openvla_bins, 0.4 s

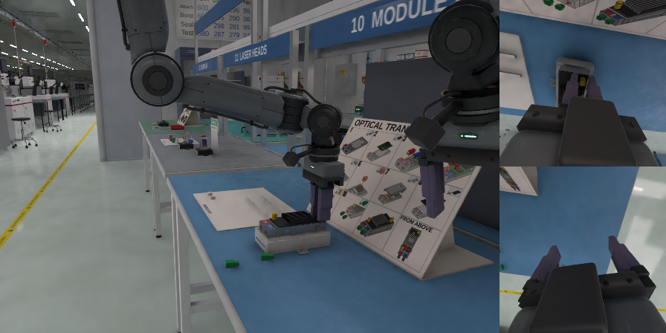R 275 57 434, 23 92 33, 62 12 -77, 94. L 159 104 818, -1 98 21, 32 20 -93, 20. Base. Camera 341, 0 -98 -21

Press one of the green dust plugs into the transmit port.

128 128 128 128 128 128 255 128 122 127 128 128 128 47 128 128 128
